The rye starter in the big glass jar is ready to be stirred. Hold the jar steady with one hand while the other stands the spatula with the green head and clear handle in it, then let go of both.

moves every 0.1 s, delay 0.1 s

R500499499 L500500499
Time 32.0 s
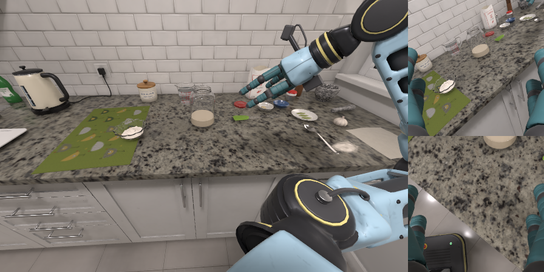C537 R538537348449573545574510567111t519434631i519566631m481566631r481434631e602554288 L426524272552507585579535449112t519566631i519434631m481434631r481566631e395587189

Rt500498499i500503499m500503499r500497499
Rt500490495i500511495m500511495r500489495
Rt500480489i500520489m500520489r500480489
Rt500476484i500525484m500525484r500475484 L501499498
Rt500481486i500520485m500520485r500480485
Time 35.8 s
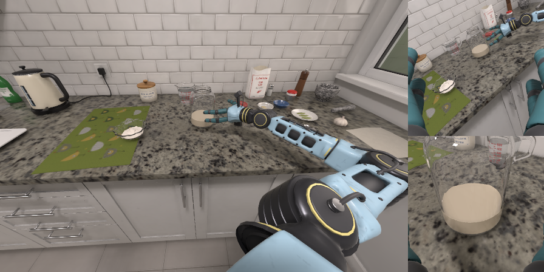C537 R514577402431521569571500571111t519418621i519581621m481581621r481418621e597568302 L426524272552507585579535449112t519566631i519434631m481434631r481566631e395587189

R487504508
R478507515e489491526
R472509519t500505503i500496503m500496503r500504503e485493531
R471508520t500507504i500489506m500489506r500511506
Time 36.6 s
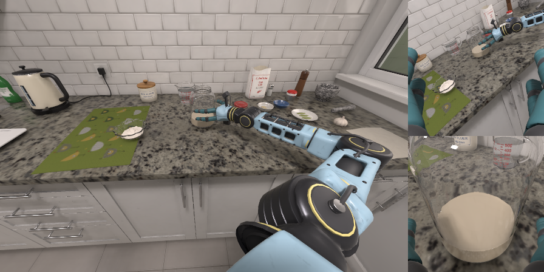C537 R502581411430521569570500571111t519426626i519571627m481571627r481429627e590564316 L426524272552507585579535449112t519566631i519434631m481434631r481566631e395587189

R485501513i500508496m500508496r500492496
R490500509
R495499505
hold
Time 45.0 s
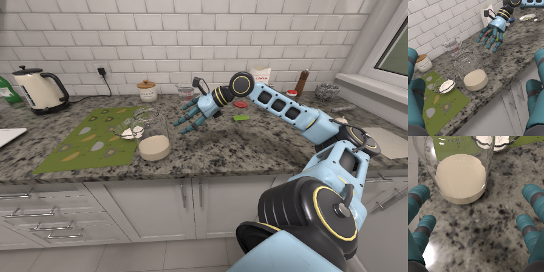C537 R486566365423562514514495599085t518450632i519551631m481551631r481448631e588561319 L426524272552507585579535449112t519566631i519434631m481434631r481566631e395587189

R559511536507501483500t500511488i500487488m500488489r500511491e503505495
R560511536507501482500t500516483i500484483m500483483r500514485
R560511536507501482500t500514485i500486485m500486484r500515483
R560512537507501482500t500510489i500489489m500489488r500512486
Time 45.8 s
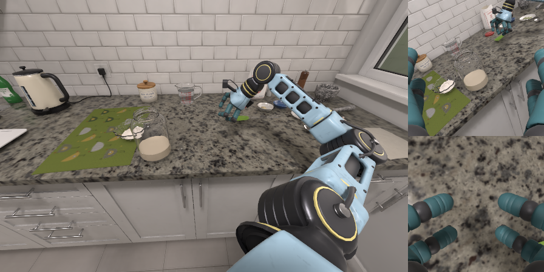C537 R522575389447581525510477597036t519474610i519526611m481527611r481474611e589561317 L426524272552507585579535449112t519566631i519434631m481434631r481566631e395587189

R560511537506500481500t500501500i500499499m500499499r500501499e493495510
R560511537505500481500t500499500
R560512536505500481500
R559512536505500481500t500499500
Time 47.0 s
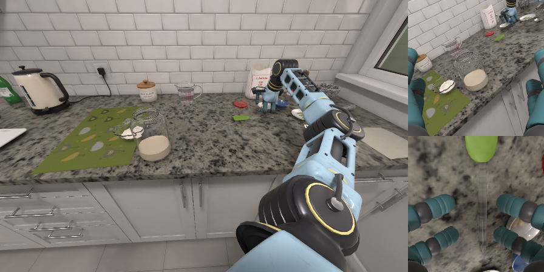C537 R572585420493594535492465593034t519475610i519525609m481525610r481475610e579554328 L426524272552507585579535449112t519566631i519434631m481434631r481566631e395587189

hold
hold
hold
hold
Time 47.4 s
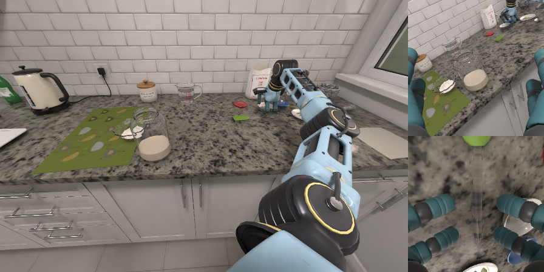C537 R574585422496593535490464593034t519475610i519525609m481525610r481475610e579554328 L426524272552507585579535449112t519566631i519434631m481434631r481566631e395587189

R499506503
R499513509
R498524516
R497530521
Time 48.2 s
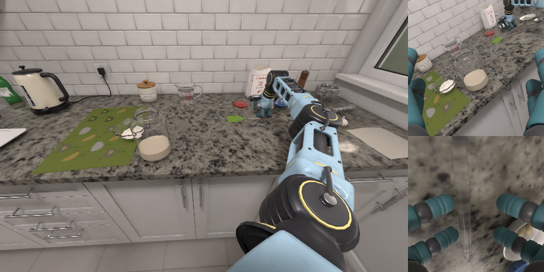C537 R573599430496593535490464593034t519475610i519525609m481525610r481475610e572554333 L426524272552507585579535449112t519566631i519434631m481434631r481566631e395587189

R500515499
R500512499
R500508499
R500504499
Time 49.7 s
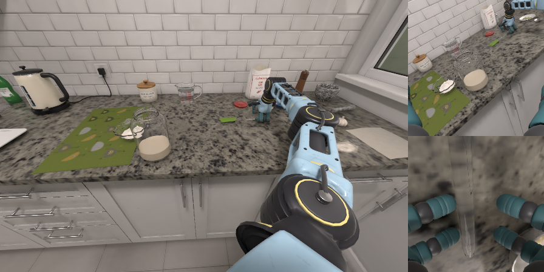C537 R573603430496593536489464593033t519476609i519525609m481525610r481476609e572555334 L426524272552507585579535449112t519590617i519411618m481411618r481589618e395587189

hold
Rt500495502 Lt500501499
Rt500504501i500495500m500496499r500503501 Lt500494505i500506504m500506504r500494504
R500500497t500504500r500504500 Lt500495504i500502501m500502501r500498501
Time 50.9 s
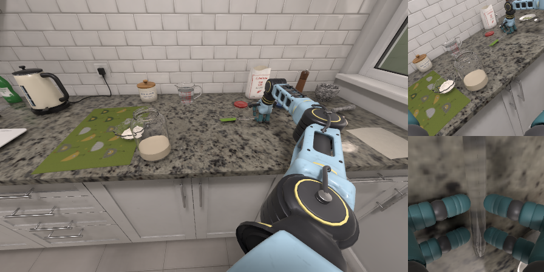C537 R573604428496593536490464593008t519489610i519513610m481514609r481488609e575555332 L426524272552507585579535449112t519582621i519417620m481417620r481583620e395587189

R496500479t500500499m500501500r500505500 L503512514498501499500t500500501i500501500m500501500r500499500
R493500469i500500499r500505500e530506474 L505522527496501497500
R491500461t500503498i500496497m500497498r500501498e533508468 L506531538495501496500t500500499i500499499m500499499r500501499
R489499457t500504498i500494496m500493496r500502497e532510465 L507539547494501495500t500500499
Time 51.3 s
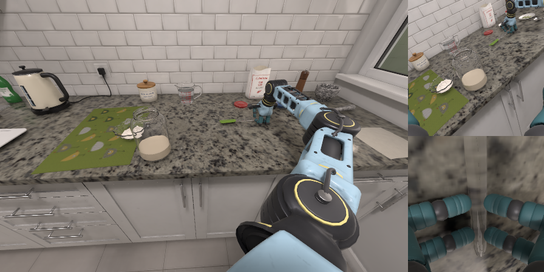C537 R572604421497593536490464593009t519489609i519514609m481516609r481492610e583556325 L427529279553509584579532447112t519582622i519418621m481418621r481582621e395588192

R488499455i500494497 L507543553493501495500
R489499458m500495498 L507545555493501495500
R491500463i500497499m500498499r500502499 L508546556492501495500
R494500474t500501500i500499500m500500501r500501500 L508547556492501495500
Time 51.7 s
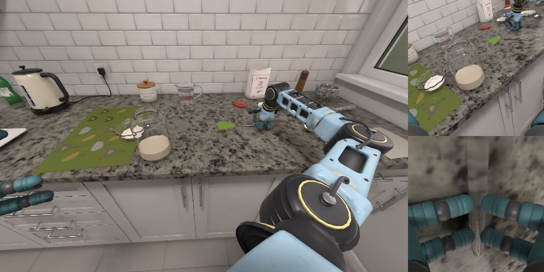C537 R568603409497593537490463592004t519491608i519512608m481512608r481491608e591558315 L429542296555512582579523444112t519582621i519418621m481418621r481582621e399592199

R497499485t500498500i500502500m500502500r500499500 L509547557492501495500
R498498493t500496500i500504500m500504500r500496500 L509547557492501495500
R499497496t500494500i500506500m500506500r500494500 L509547557492501495500
R501497498497500500500t500485501i500515502m500514503r500485501 L508547557492501495500
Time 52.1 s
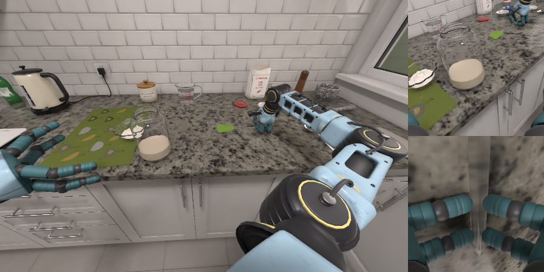C537 R567603405496593536490464593011t519488608i519515608m481515608r481488608e593559313 L431556313558515580579514440112t519582621i519418621m481418621r481582621e403594208

R502497498494500500500i500511501m500511501 L508546556492500495500
R504497498489499499500i500507501m500507501 L508545554492500496500
R506498498485499498500 L508543552492500496500
R507498498482498498500 L506536543493500497500
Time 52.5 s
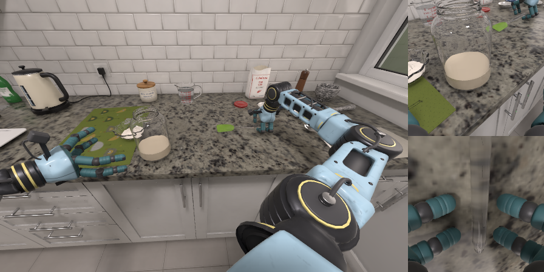C537 R568603405497596527489472595034t519475609i519525610m481525610r481476609e590558316 L434570330560519578579505438112t519582621i519418621m481418621r481582621e408594219

R508498498480499497500 L505528533
R507498497481499498500r500499500 L503517520497499499500
R506498497483499498500
R504501497487499498500
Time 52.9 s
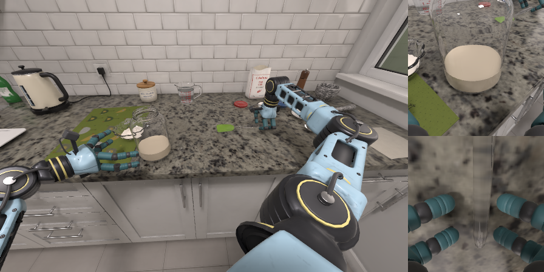C537 R571603404498600508487492599034t519475609i519525610m481525610r481475609e583556324 L435577339560521577579501438112t519582621i519418621m481418621r481582621e412593225

R503504498
R501507498
R501508498498500499500
R500506498
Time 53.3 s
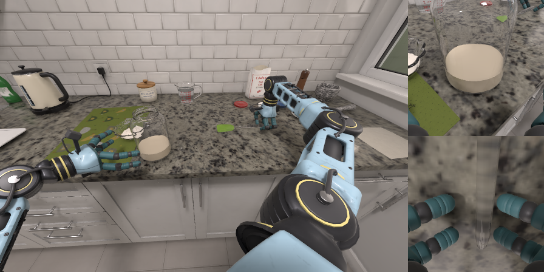C537 R572605404500600501486499599034t519475609i519525610m481525610r481475609e580555327 L435577339560521577579500439112t519582621i519418621m481418621r481582621e412593225

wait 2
Rm500501500
Rt500499501r500499501 L501500499
Rm500501501
R500502499 L501500500
R500500503500501500500 L505502506
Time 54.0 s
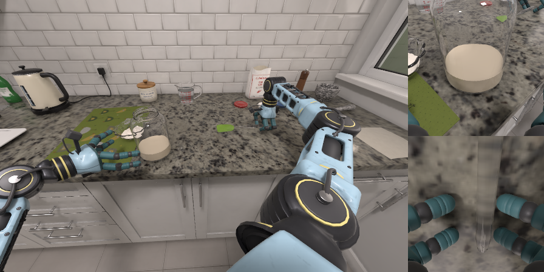C537 R572605404500600500486500599034t519475609i519525609m481525609r481475609e580555328 L435578339560521577579501439112t519582621i519418621m481418621r481582621e412593226

R499498506500502500500t500505500i500495500m500495500r500505500 L510504513
R499498506500503500500 L517507524
R499499504 L522509532t500498501i500502501m500502501r500498501
Rt500505500i500495500m500495500r500505500 L523508532t500496503i500506504m500506504r500494504
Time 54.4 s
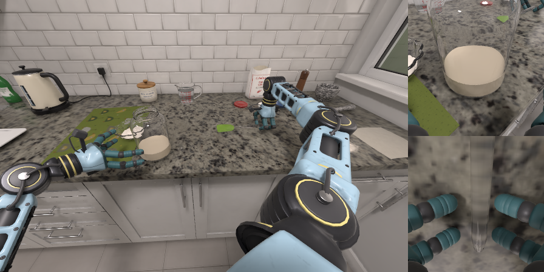C537 R571605405500600500488500599026t519479609i519521609m481521609r481479609e578555329 L438579344560521577579500438112t519582621i519418621m481418621r481582621e415591230

Rt500505500i500495500m500495500r500505500 L522506529500500500500i500504503m500504503r500496503
Rt500505500i500495500m500495500r500505500 L519504524t500497502i500505503m500505503r500495503
R500499498t500505500i500495500m500495500r500505500 L517503521t500499500i500499500m500499500r500501500
Rt500505500i500495500m500495500r500505500 L516502519t500499500i500500501m500500501r500500501
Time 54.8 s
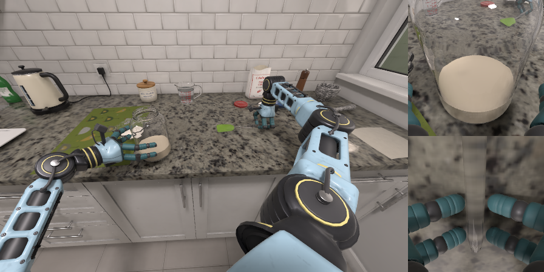C537 R571605406500600500489500599015t519484609i519516609m481516609r481484609e578555329 L445581353561521577578500438112t519578624i519423624m481423624r481577624e421587237

Rt500505500i500495500m500495500r500505500 L514501517i500499500m500499500r500501500
Rt500500499i500500499m500500499r500505500 L510500511
Rt500502498i500497498m500497498r500503498
Rt500504496i500494495m500494495r500505495
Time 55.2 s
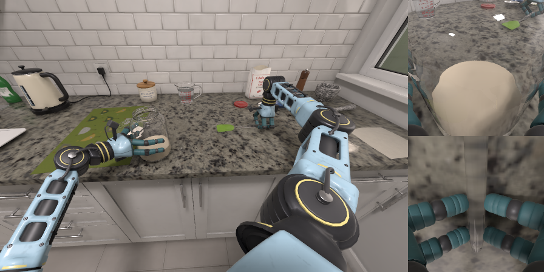C537 R571605406500600500489500599011t519487610i519514610m481514610r481487610e578555329 L449582358561521577578500438112t519577624i519422624m481422624r481578624e424585241

Rt500506496i500491494m500490494r500507494
Rm500491494
hold
hold
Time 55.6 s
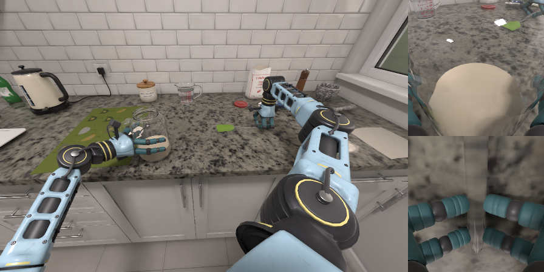C537 R571605405500600500489500599009t519488608i519513609m481513609r481488609e578555329 L449582359560521577579500438112t519577624i519422624m481422624r481578624e424585241

hold
hold
L500498497
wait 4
R500493498 Lt500498502i500507504m500507504r500493504
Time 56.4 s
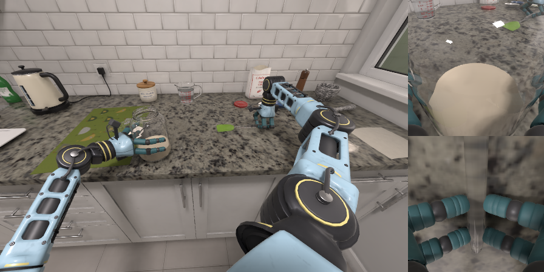C537 R571605405500600500489500599009t519488608i519513609m481513609r481488609e578555329 L449582358560521577579500438112t519577624i519422624m481422624r481578624e424585241

R500485498 L501499499
R498473497501498501500 Lt500498502
R494463496502496502500 Lt500496503i500505503m500505503r500495503
R485456493504491504500 Lt500496503i500501500m500505503r500495503
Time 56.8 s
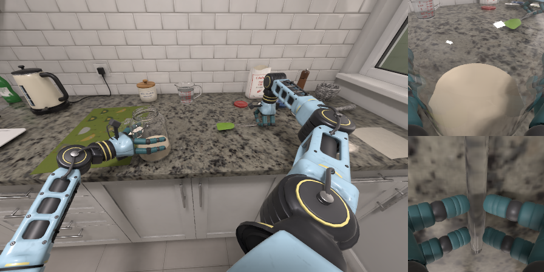C537 R571599405499600501488499599008t519488608i519513609m481513609r481488608e578554329 L449582359560521577579500438112t519575626i519428628m481429628r481572628e424585241

R476452489506485506500 Lt500499500i500499500r500501500
R469450486508481508500t500504498 Lt500501499m500505502r500501499
R465449485509479510500 Lt500495502i500507503m500506502r500493502
R464448484509478510500 Lt500490505i500515506m500512504r500485505
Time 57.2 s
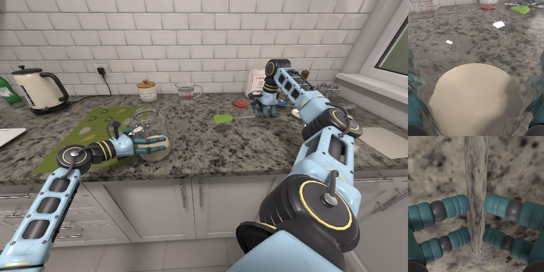C537 R563584402492599507472491595009t519488609i519513609m481513608r481488608e581554327 L449582359560521577579500438112t519574626i519427628m481432630r481571628e424585241

R463448484509477511500 Lt500486506i500521507m500517505r500480507
R463449484509477511500 Li500519506m500517505
R463449485509477511500 Lm500517505
R463450484510477510500
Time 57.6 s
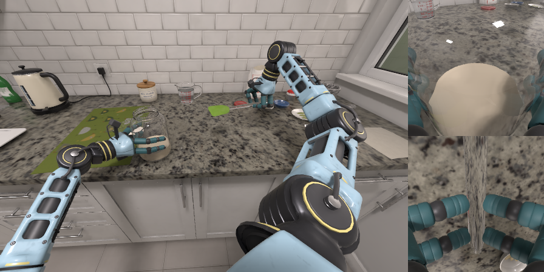C537 R551569398478597514452477585009t519488609i519513609m481513608r481488609e581553326 L449581359561521577579500438112t519571628i519430629m481433630r481569629e424585241

R462451484511477510500
R463453484512478509500
R462455484513478509500
R463456484514479509500
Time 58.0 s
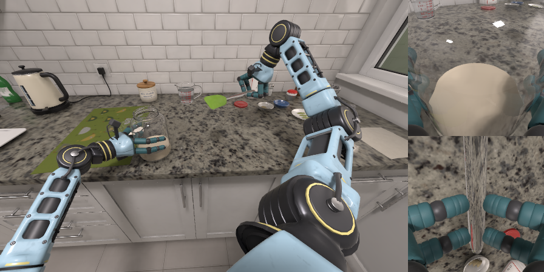C537 R539554394466592519436463568009t519488609i519513609m481513608r481488609e579552328 L449581359561521577579500438112t519571628i519430629m481433630r481569629e424585241

R463458484514479508500
R463459484515480508500
R463460485516480508500
R463461484516480508500
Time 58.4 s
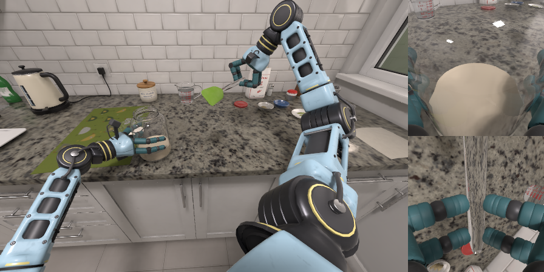C537 R528542390454586524428448546009t519488609i519513609m481513608r481488609e577550330 L449581359561521577579500438112t519571628i519430629m481433630r481569630e424585241

R463462484517481508500
R463463484518481507500
R463465484518482507500
R463466485519482507500
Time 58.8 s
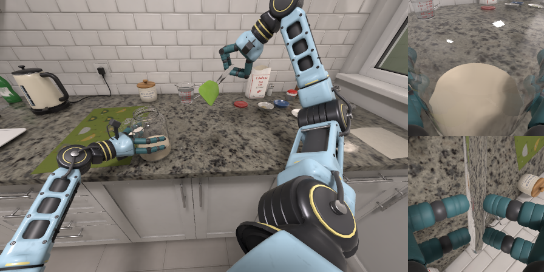C537 R516530386443577528425437520009t519488609i519513609m481513608r481488609e574548331 L449581359561521577579500438112t519571628i519430629m481433630r481569630e424585241

R463467484519483506500e494493502
R463469484520484506500
R463470484521484506500
R462472484521485506500
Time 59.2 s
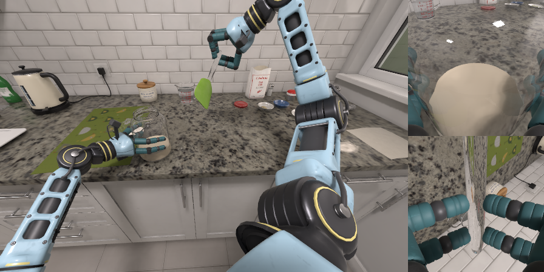C537 R505521382433567532428431494009t519488609i519513609m481513608r481488609e573546332 L449582359561521577579500438112t519571628i519430629m481433630r481569630e424585241

R462473485522485505500
R463475485522486505500
R463476484523487505500
R463477484523488505500
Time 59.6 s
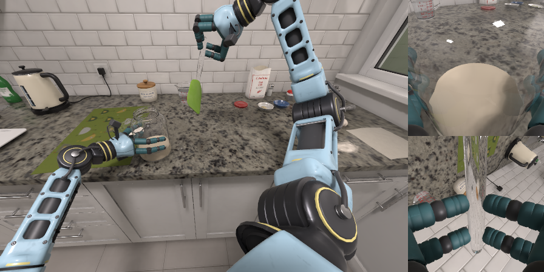C537 R493513378425556536434432467008t519488609i519513609m481513608r481488609e570545333 L449582359561521577579500438112t518571628i519430629m481433630r481569630e424585241

R463478484524488505500
R463480484524489505500
R463481484525489504500
R463482484525490504500
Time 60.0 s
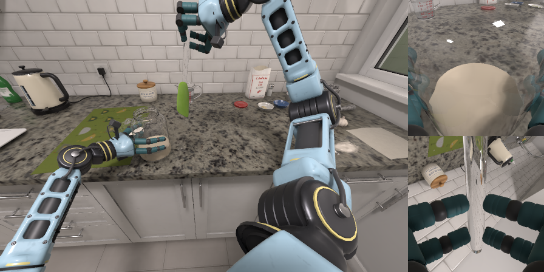C537 R481507373418543539442441444008t519488609i519513609m481513608r481488609e568544335 L449582359561521577579500438112t518571628i519430629m481433630r481569630e424585241

R463483484525491504500
R462485484525492504500e493497503
R462486484525493504500
R463487484526494504500
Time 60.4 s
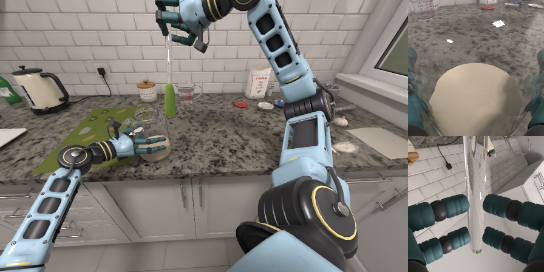C537 R469502369414529541450456425008t519488609i519513609m481513608r481488609e566543336 L449582359561521577579500438112t518571628i519430629m481433630r481569630e424585241

R463488484526494504500
R463489484526494504500 Lm500517505r500484505
R463489485526495504500
R463490485525495503500
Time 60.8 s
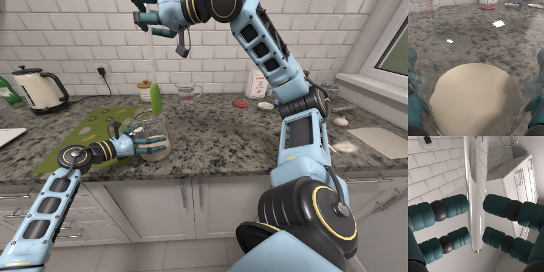C537 R458498365410514542456477413008t519488609i519513609m481513608r481488609e562543337 L449582359561521577579500438112t518571628i519431629m481433630r481569630e424585241

R466491486524496503500
R471492487520496503500
R478494489516497502500
R487496493510498502500
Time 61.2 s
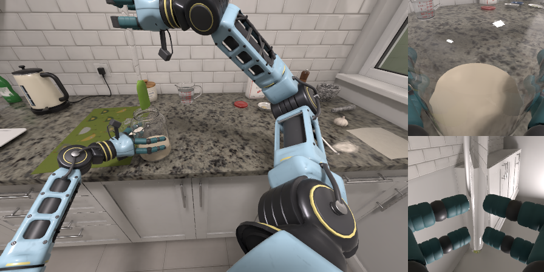C537 R448495362408503540460496408008t519488609i519513609m481513608r481488609e558542339 L449582359561521577579500438112t518571628i519431629m481433630r481569630e425585241

hold
R498499497
hold
R500499498
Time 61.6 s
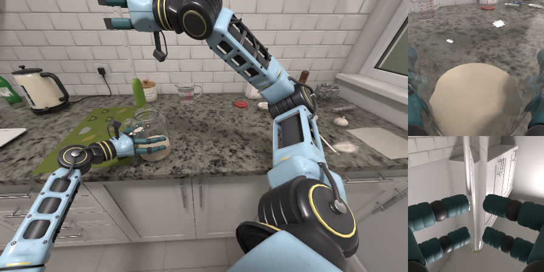C537 R446495361408500539461500408008t519488609i519513609m481513608r481488609e557542339 L449582359561521577579500438112t518571628i519431629m481433630r481569630e424585241

hold
R500500498
R501507499
R501516499
R502525499
R502531499
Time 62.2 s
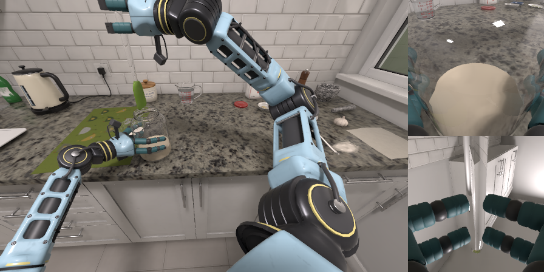C537 R447499361408500539461500408008t519488609i519513609m481513608r481488609e559544339 L449582359561521577579500438112t518571628i519431629m481433630r481569630e425585241

R501539499
R501546499
R502552498501500501500
R505555497502500503500
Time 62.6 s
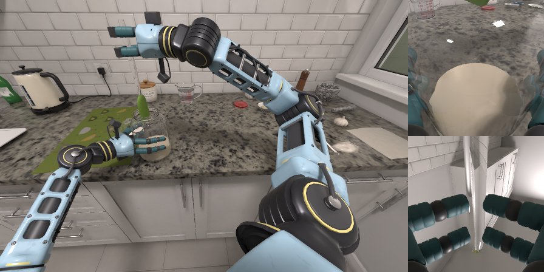C537 R447512361408499540460500408008t519488609i519513609m481513608r481488609e565548337 L449582359561521577579500438112t518571628i519431629m481433630r481569630e424585241

R510555494503500506500
R514553492504500509500
R517552490505499512500
R518549488506499512500
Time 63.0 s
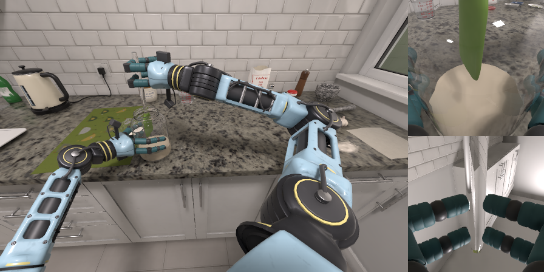C537 R451528361409490541459500409008t519488609i519513609m481513608r481488609e574553332 L449582359561521577579500438112t518571628i519431629m481433630r481569630e424585241

R516544488506498511500m500493496r500507495
R512536489504498508500
R507528492503498506500
R504522495
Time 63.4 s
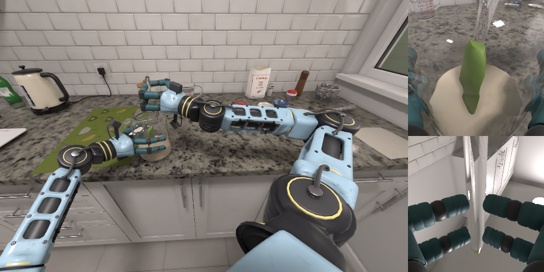C537 R455540358410479539460500408008t519488609i519513609m481513609r481488609e580554327 L449582359561521577579500438112t518571628i519431629m481433630r481569630e424585241

R501519497
R500516498
R500512498
R500506499
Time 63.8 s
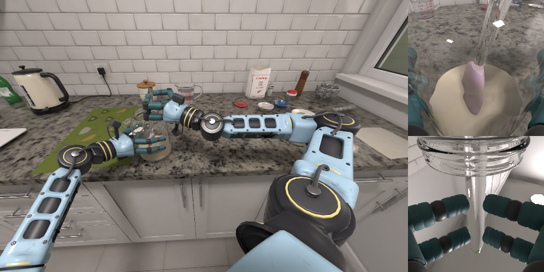C537 R455546358410477538461500408008t519488609i519513609m481513609r481488609e580555327 L449582359561521577579500438112t518571628i519431629m481433630r481569630e424585241

hold
R500501499500500500500
hold
R499501499
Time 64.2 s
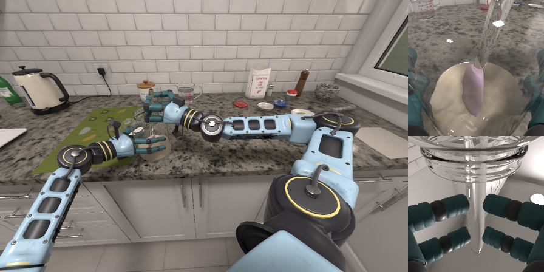C537 R455546358411477538461500408008t519488609i519513609m481513609r481488609e580555328 L449582359561521577579500438112t518571628i519431629m481433630r481569630e424585242

Rt500503498i500494496m500495497r500505496
R500501499t500501499i500498499m500498499r500502499 Lt500488504m500518505r500485504
Rt500499500i500501500m500501500r500499500
Rt500497500i500503500m500503500r500497500
